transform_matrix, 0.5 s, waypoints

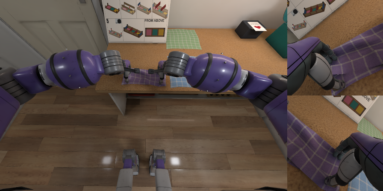R 514 -93 16, 0 1 -100, 100 -1 0, 54, tips 15 11 124, 21 80 125, 4 80 125, -13 80 122. L 520 89 15, 0 0 -100, -100 2 0, 54, tips 15 -13 124, 21 -82 125, 4 -83 125, -12 -81 122. Base. Head 0 62. Camera 169 0 444, 47 0 -88, 0 -100 0
right matrix: 0.015 1.000 0.001 0.514 1.000 -0.015 0.007 -0.093 0.007 0.001 -1.000 0.016; gripper: 0.054; thumb: 0.015 0.011 0.124; index: 0.021 0.080 0.125; middle: 0.004 0.080 0.125; ring: -0.013 0.080 0.122
left matrix: -0.018 -1.000 0.001 0.520 -1.000 0.018 0.000 0.089 0.000 -0.001 -1.000 0.015; gripper: 0.054; thumb: 0.015 -0.013 0.124; index: 0.021 -0.082 0.125; middle: 0.004 -0.083 0.125; ring: -0.012 -0.081 0.122
base: 0.000 0.000 0.000
head: 0.000 1.083

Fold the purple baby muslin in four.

right matrix: 0.014 1.000 0.002 0.508 1.000 -0.014 0.005 -0.094 0.005 0.002 -1.000 0.014; gripper: 0.070; thumb: 0.014 0.001 0.123; index: 0.021 0.085 0.125; middle: 0.004 0.087 0.125; ring: -0.013 0.085 0.122
left matrix: -0.019 -1.000 -0.003 0.515 -1.000 0.019 0.000 0.089 0.000 0.003 -1.000 0.014; gripper: 0.065; thumb: 0.015 -0.009 0.124; index: 0.021 -0.085 0.125; middle: 0.004 -0.091 0.125; ring: -0.012 -0.086 0.122
